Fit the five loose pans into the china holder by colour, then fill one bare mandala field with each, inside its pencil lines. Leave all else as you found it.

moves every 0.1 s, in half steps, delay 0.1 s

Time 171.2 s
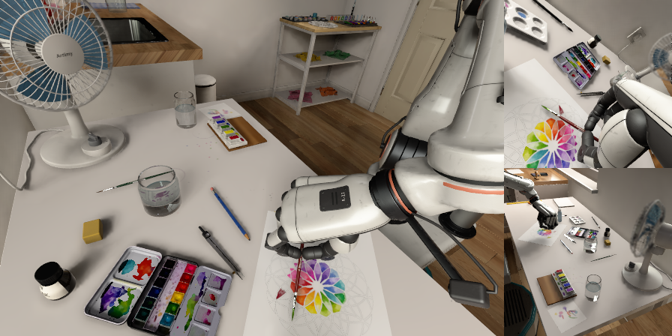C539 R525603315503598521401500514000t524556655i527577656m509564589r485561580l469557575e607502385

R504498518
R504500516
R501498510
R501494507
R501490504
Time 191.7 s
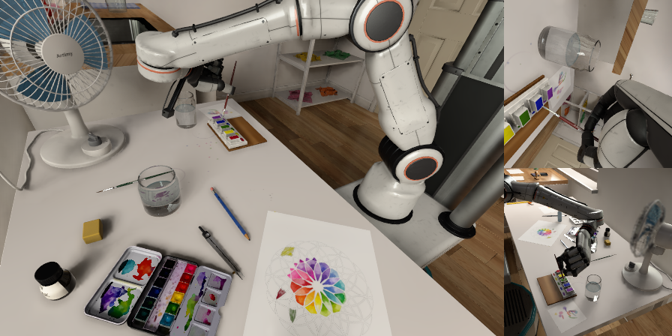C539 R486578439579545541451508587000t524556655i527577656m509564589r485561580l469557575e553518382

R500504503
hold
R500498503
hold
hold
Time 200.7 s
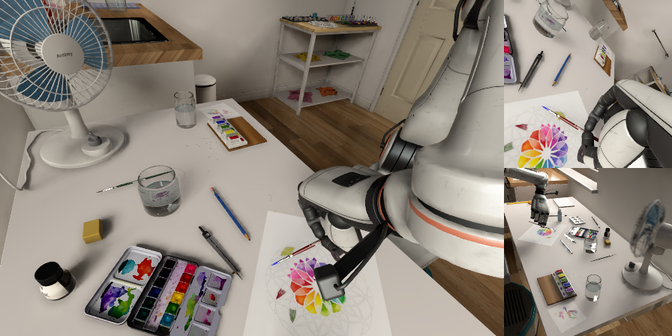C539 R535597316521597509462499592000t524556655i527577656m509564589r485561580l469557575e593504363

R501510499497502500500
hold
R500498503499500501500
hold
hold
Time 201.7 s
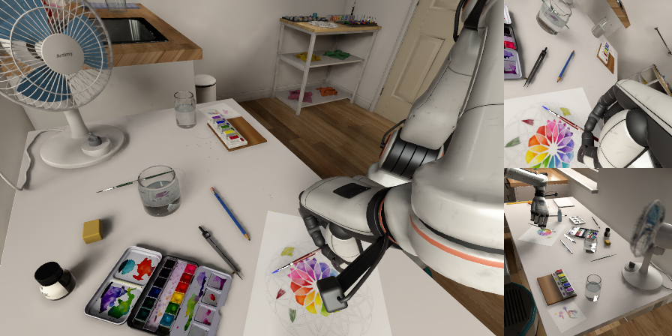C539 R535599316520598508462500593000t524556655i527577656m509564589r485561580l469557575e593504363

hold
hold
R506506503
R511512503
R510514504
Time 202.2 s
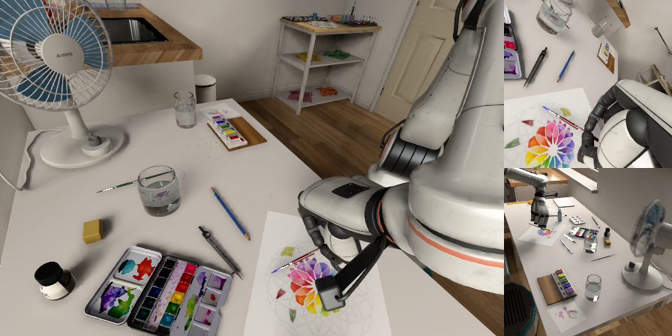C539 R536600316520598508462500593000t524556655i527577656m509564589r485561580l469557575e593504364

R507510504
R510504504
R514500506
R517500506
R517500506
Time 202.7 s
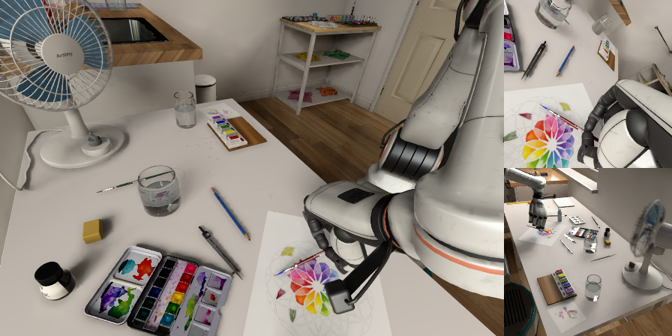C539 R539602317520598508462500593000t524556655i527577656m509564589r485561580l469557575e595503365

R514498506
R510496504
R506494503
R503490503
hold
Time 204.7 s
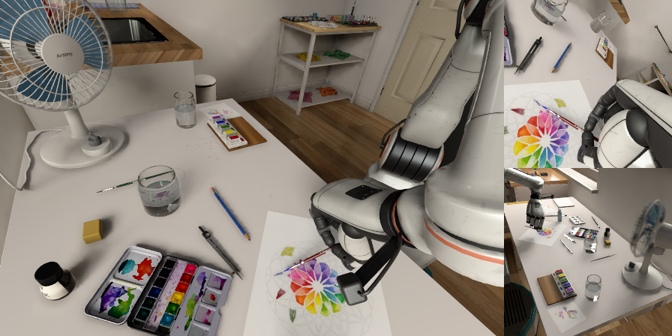C539 R542602318520598508462500593000t524556655i527577656m509564589r485561580l469557575e596503367

R501496501
hold
hold
R482500496
R469500492
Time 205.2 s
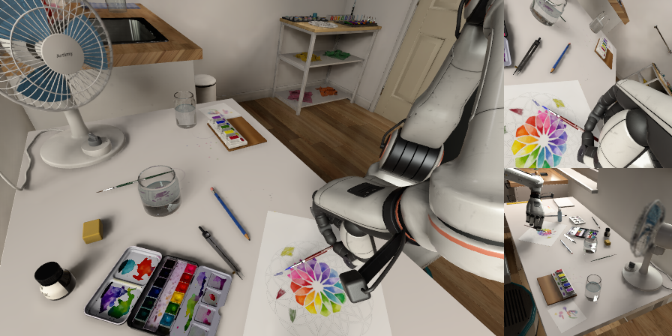C539 R542601318520598508462500593000t524556655i527577656m509564589r485561580l469557575e595503366

R477504494
R496508501
R507506507
R511502508
R513498507
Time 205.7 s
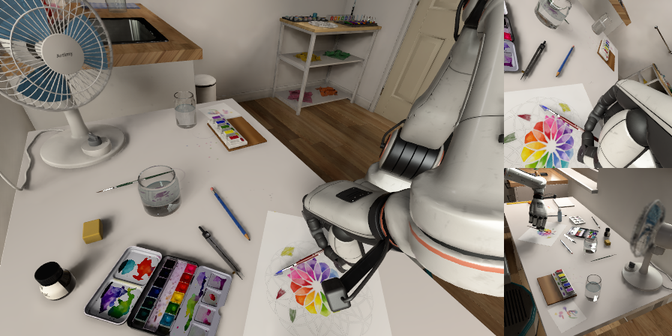C539 R539602317520598508462500593000t524556655i527577656m509564589r485561580l469557575e595503365

R513498507
R511498506
R510498504
R506494503
R503490503
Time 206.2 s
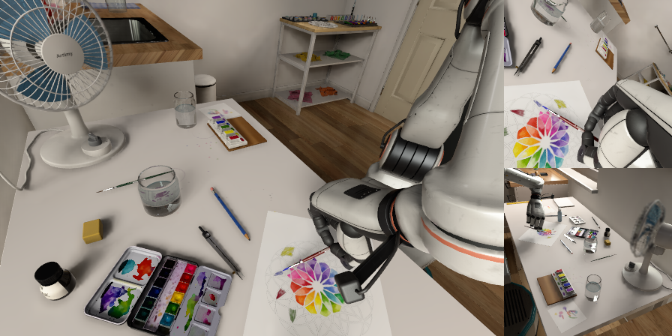C539 R541602319520598508462500593000t524556655i527577656m509564589r485561580l469557575e596503367

hold
hold
hold
R482498493
R467500484
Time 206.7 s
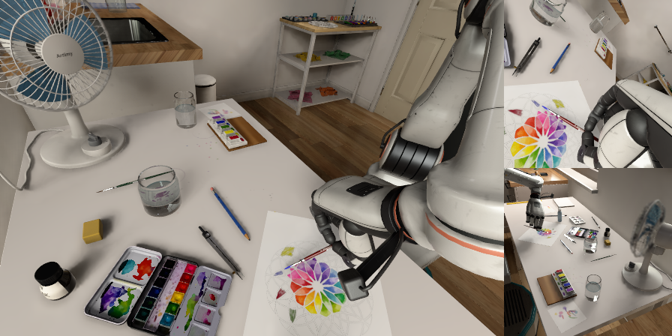C539 R541601319520598508462500593000t524556655i527577656m509564589r485561580l469557575e595503366

R476506490
R494508500
R508504508
R514500511
R516500513
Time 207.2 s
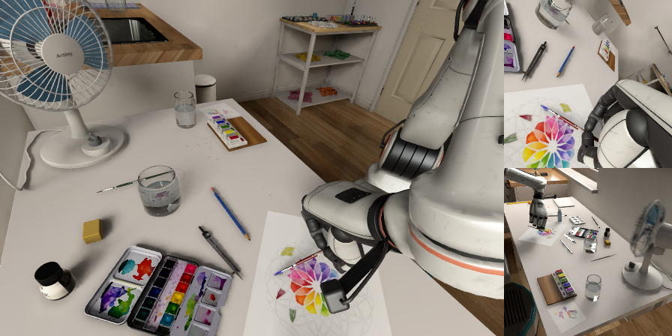C539 R538602317520598508462500593000t524556655i527577656m509564589r485561580l469557575e595503365

R516500510
R513498507
R510496504
R506494503
R503490503
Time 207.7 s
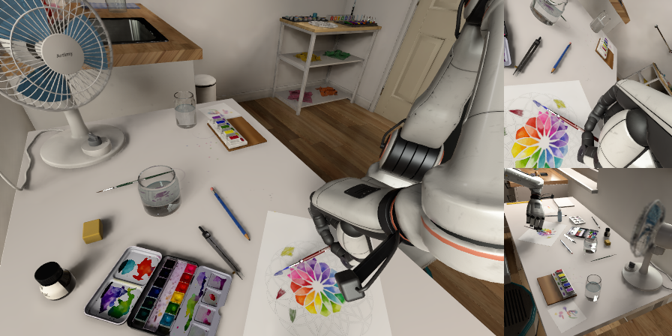C539 R542602319520598508462500593000t524556655i527577656m509564589r485561580l469557575e596503367

hold
hold
hold
R483498492
R469500483
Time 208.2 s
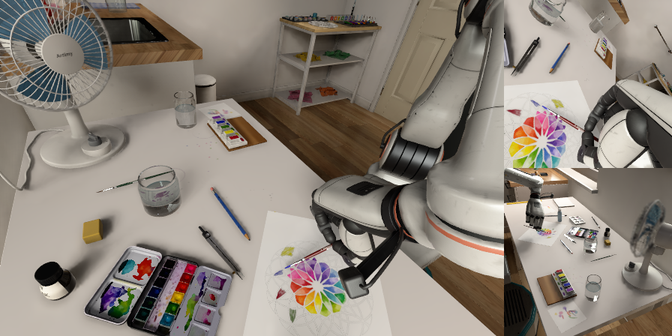C539 R542601319520598508462500593000t524556655i527577656m509564589r485561580l469557575e596503367

R479506487
R496508499
R508504503
R514502503
R516500504
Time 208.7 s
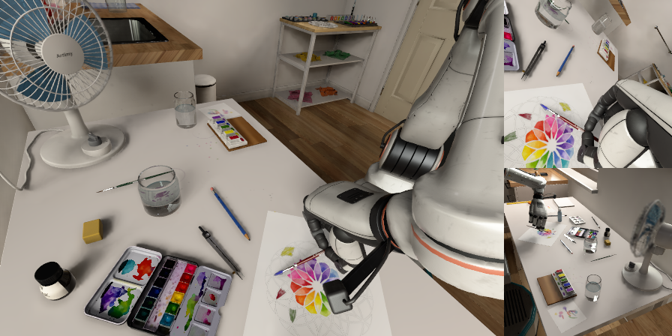C539 R539602317520598508462500593000t524556655i527577656m509564589r485561580l469557575e594504365

R517498506
R514498506
R510498504
R506494503
R503490503
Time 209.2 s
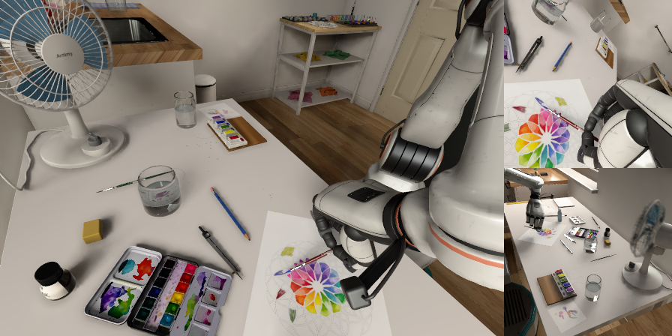C539 R543602317520598508462500593000t524556655i527577656m509564589r485561580l469557575e596503367

R500492503
hold
hold
R477498497
R459500493
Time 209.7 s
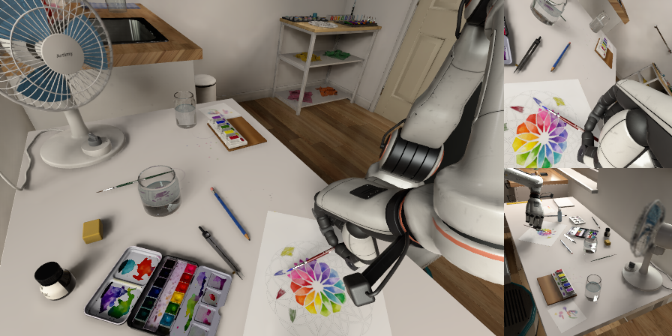C539 R542601318520598508462500593000t524556655i527577656m509564589r485561580l469557575e595503366

R472506494
R494508500
R511504503
R518500501
R520500503
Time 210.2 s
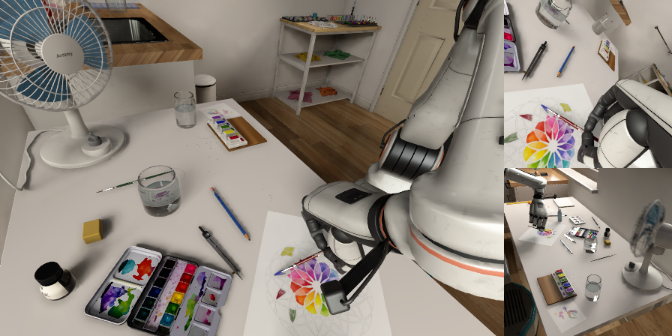C539 R539602317520598508462500593000t524556655i527577656m509564589r485561580l469557575e594504364

R518500504
R514498506
R510498504
R506494503
R503490503
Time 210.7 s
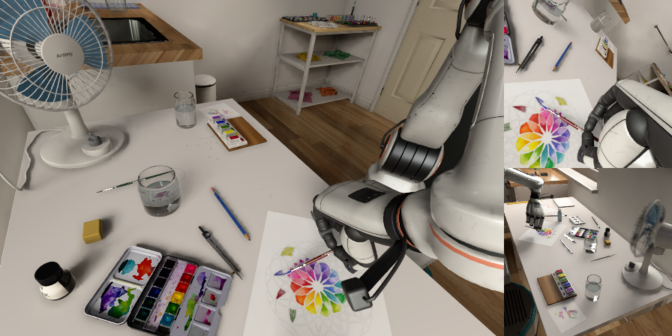C539 R543602317520598508462500593000t524556655i527577656m509564589r485561580l469557575e596503366

R501492501
R501496501
hold
hold
R483500500
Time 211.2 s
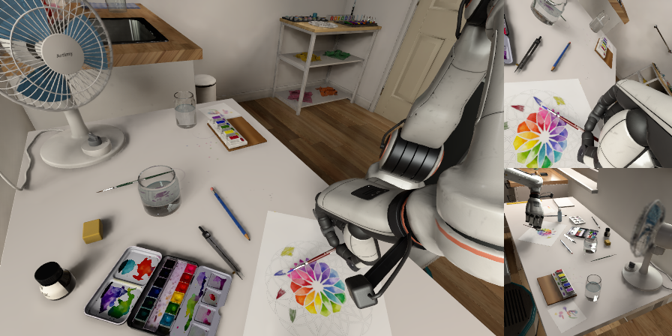C539 R543601317520598508462500593000t524556655i527577656m509564589r485561580l469557575e596503367

R472500500
R479504501
R497508503
R508506503
R514500506
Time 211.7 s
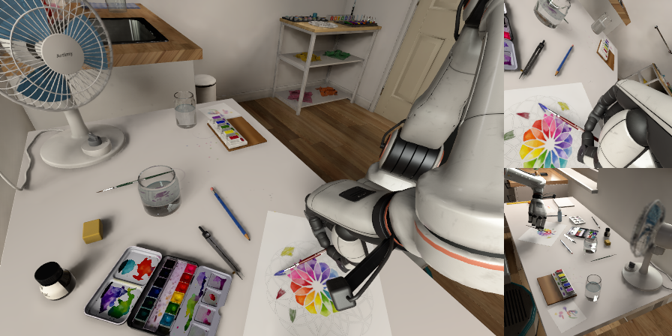C539 R539602317520598508462500593000t524556655i527577656m509564589r485561580l469557575e595503365

R513498507
R510498504
R506494503
R503490503
R501492501
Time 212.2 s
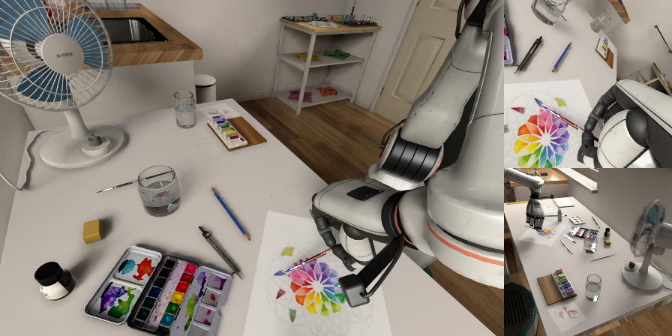C539 R542602318520598508462500593000t524556655i527577656m509564589r485561580l469557575e596503367

hold
hold
hold
R484498499
R473500496
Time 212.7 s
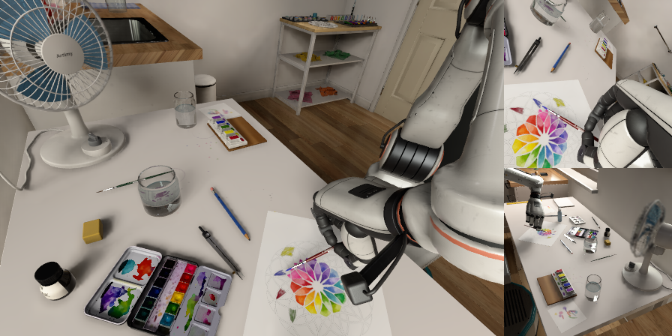C539 R542601318520598508462500593000t524556655i527577656m509564589r485561580l469557575e596503366

R482506499
R499508504
R508504506
R514502506
R513500507
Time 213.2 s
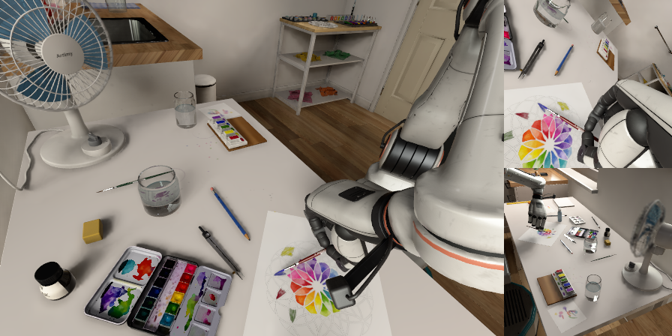C539 R540602318520598508462500593000t524556655i527577656m509564589r485561580l469557575e595503366

R510498507
R507492504
R504490501
R501492501
hold
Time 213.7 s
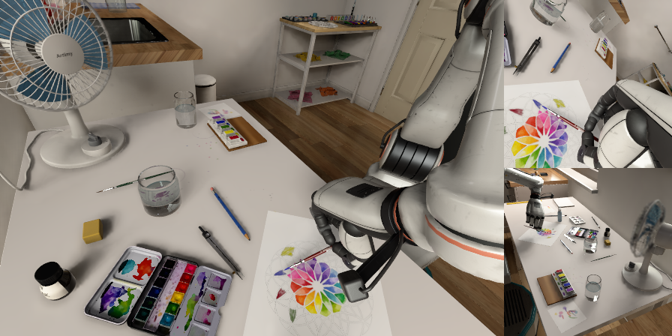C539 R542601318520598508462500593000t524556655i527577656m509564589r485561580l469557575e596503367

hold
hold
R497490503501500499500
R493478507500498497500
R486470514501496496500
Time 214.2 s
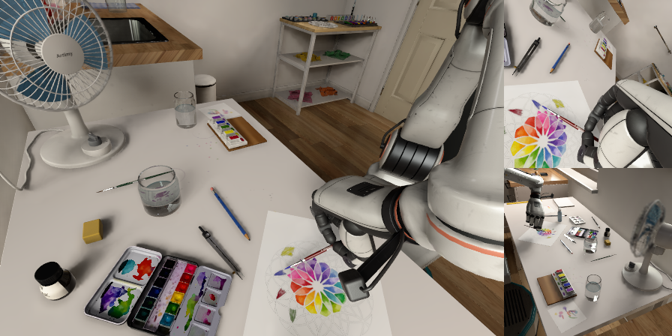C539 R541600319521597509462500593000t524556655i527577656m509564589r485561580l469557575e596503368

R477464520503494494500
R468462527504492493500
R458458534504490490500
R445452544506486489500
R434450550508484486500
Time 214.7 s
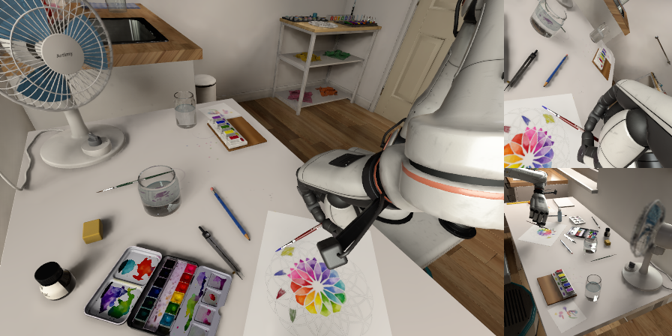C539 R533589326527595513455501589000t524556655i527577656m509564589r485561580l469557575e596503370

R427450554511480483500
R422452552513478484500
R419454552513478484500
R415456554516476484500
R415460551517476483500
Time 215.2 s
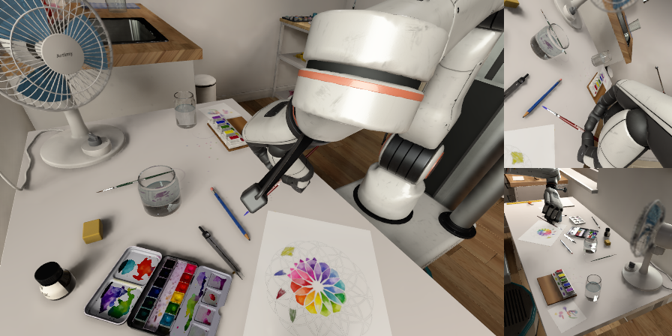C539 R513575341538588528439501579000t524556655i527577656m509564589r485561580l469557575e588504366

R414460550518476484500
R412464548520476486500
R412466545518476487500
R415472543517476489500
R421478540516478490500
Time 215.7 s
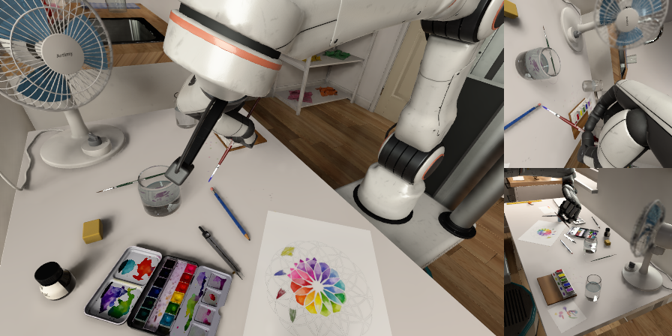C539 R489564355543575550423501564000t524556655i527577656m509564589r485561580l469557575e574509361

R427484534513482493500
R435488528513486496500
R446496523510488499500
R455502517507490499500
R465506510504492499500
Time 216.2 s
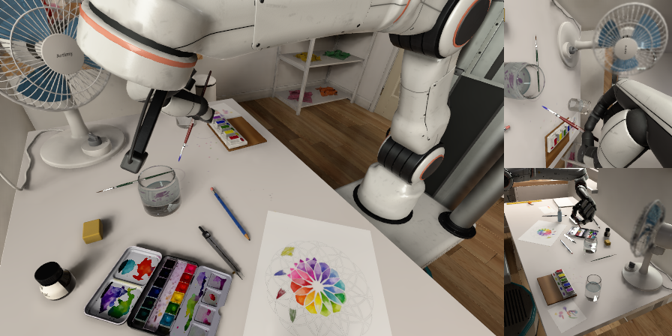C539 R471561364541566563416501554000t524556655i527577656m509564589r485561580l469557575e564514358

R472514503503494500500
R479522493504496501500
R483534486
R482548479
R480560477500498500500
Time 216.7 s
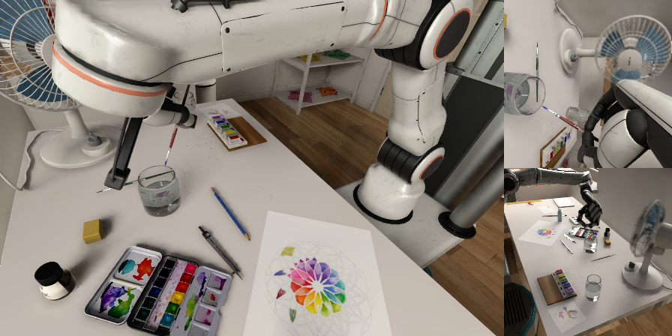C539 R464567363540563567414500551000t524556655i527577656m509564589r485561580l469557575e558519355

R479564476
R480564475
R484550479
R493530484
R511512483
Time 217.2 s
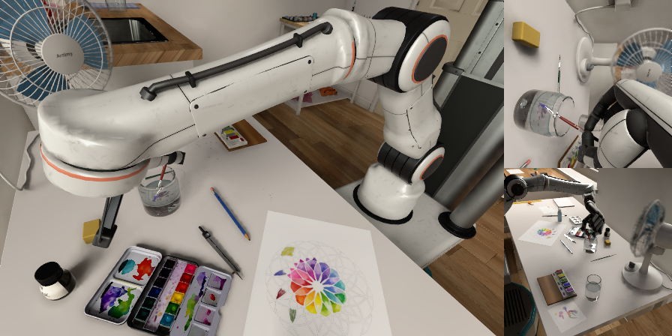C539 R458583357540563567414500551000t524556655i527577656m509564589r485561580l469557575e552525350

R521502482
R493498510
R462498535499500501500
R492500511
R532498476
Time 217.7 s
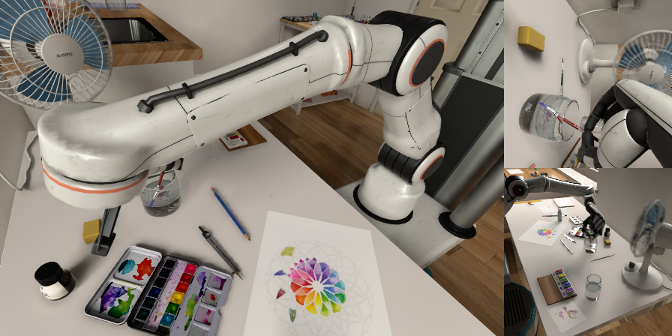C539 R456584358539563567414500551000t524556655i527577656m509564589r485561580l469557575e551525350

R510496493
R470498527
R492502511
R532498476
R510496493
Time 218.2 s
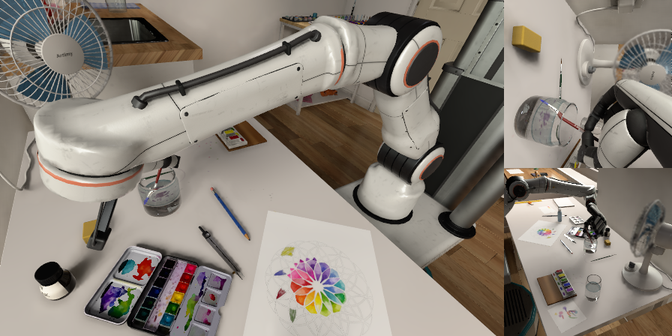C539 R458584356539564566414500551000t524556655i527577656m509564589r485561580l469557575e553524350

R469498528
R492502511
R535498473
R525496480
R490498510
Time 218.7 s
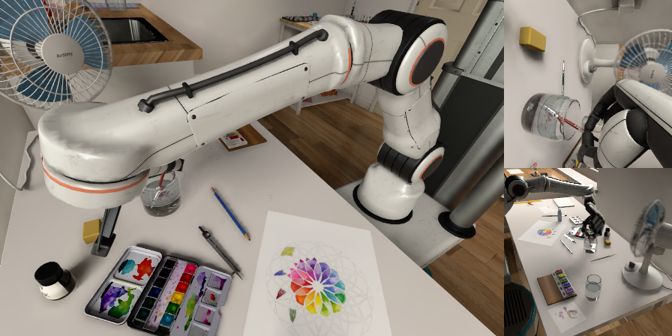C539 R461584354538564567413500550000t524556655i527577656m509564589r485561580l469557575e554524350

R482500518
hold
R501496501
hold
hold
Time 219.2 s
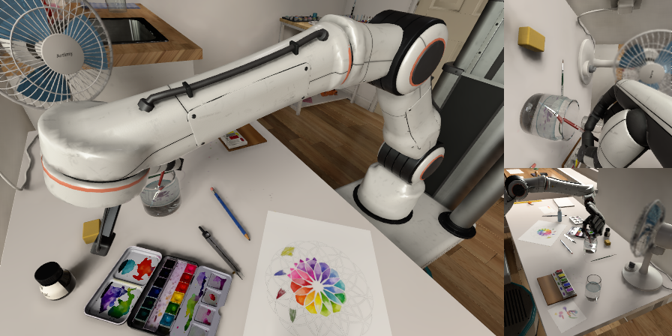C539 R458584356539564567414500550000t524556655i527577656m509564589r485561580l469557575e552525350

R506488506
R508474511
R517452520
R523436525
R527426530
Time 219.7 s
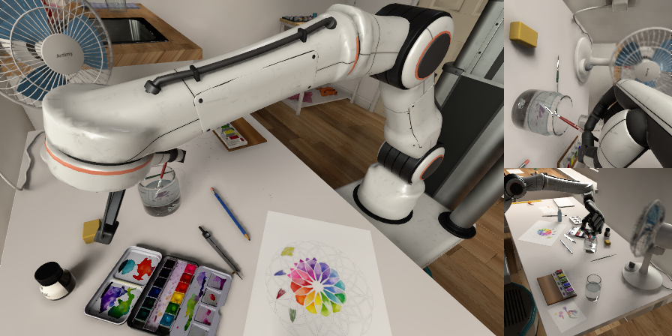C539 R461576359539564567413500550000t524556655i527577656m509564589r485561580l469557575e557520353

R525430531
R518444527
R514460523501502499500
R513472527503504497500
R514478534501506499500
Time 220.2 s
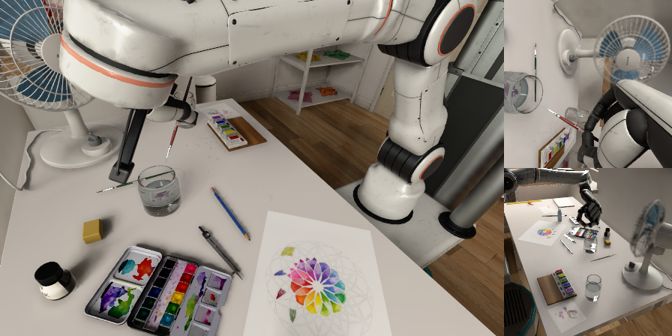C539 R466562366539564567414500551000t524556655i527577656m509564589r485561580l469557575e562515358

R514486545500506497500
R516488558501508496500
R516492569504510496500
R517496579506512494500
R517500588504516493500
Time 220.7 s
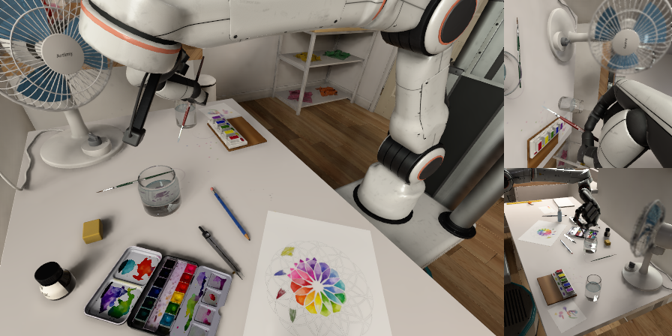C539 R470558381546561564418501557000t524556655i527577656m509564589r485561580l469557575e565512364

R517504596504518493500
R517510605506520492500
R517512607506522492500
R516516606506522492500
R514520607504520490500
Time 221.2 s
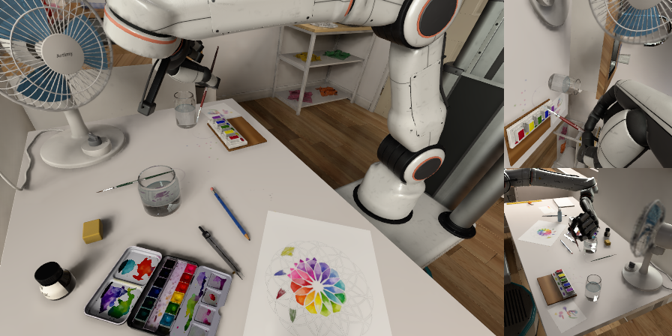C539 R476561408562555556431505572000t524556655i527577656m509564589r485561580l469557575e561513372

R513524600504518490500
R511526599506518492500
R511526588504516493500
R510528578503512494500
R509528565503508497500
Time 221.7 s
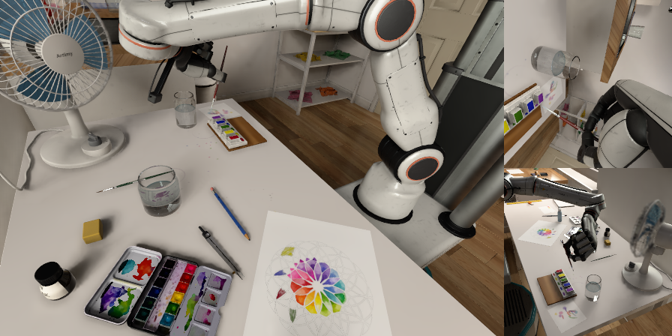C539 R480567434576547545445508583000t524556655i527577656m509564589r485561580l469557575e553518381

R507528552503506497500
R507526538503504497500
R506526528501502499500
R504522518
R503518508500500500500
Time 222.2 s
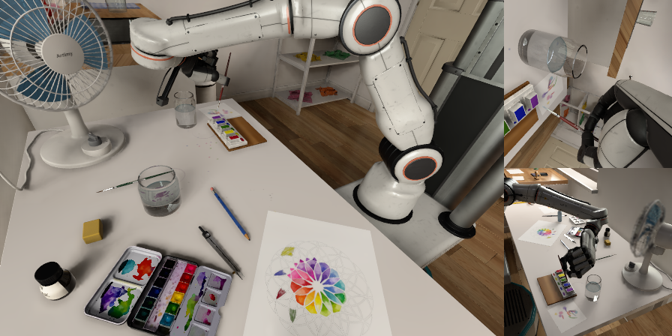C539 R482575446579545541450509586000t524556655i527577656m509564589r485561580l469557575e550520384

R500510503
hold
hold
hold
hold
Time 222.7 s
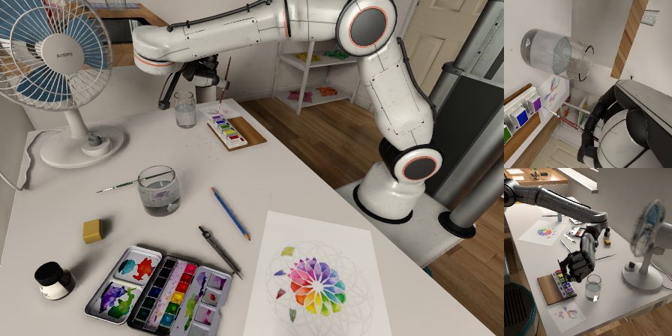C539 R481577447579545541450509586000t524556655i527577656m509564589r485561580l469557575e549521385

hold
R506498497
hold
hold
R501498499
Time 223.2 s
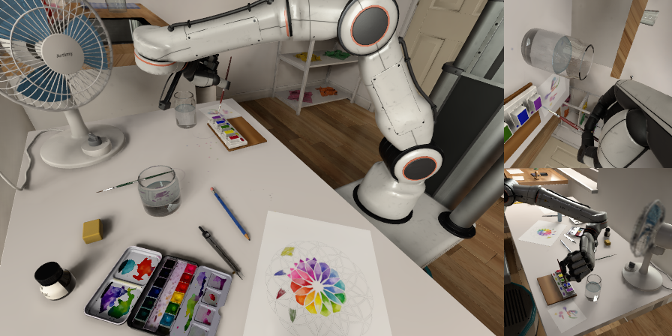C539 R482577446579545541450509586000t524556655i527577656m509564589r485561580l469557575e550520385

hold
hold
R500502497500502500500
R500504494
R501506496
